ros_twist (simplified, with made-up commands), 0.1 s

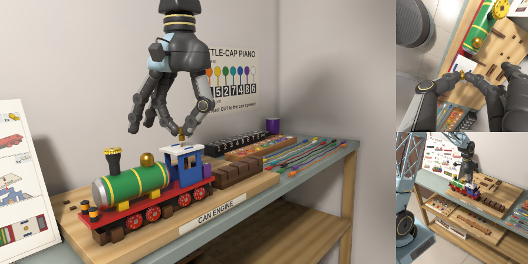R 679 121 195, 6 2 -100, 86 50 6, 6, tips 0 -14 174, 30 95 176, 0 15 177, -30 99 175. Camera 229 402 280, 80 -57 -19, -59 -81 -6

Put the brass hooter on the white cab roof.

twist: {linear: {x: 0.003, y: -0.002, z: -0.007}, angular: {x: 0.06, y: 0.00, z: 0.00}}
gripper: {position: 0.000}
thumb: {thumb_x: 0.000, thumb_y: 0.000, thumb_z: 0.000}
index: {index_x: 0.000, index_y: 0.000, index_z: 0.000}
middle: {middle_x: 0.000, middle_y: 0.000, middle_z: 0.000}
ring: {ring_x: 0.000, ring_y: 0.000, ring_z: 0.000}
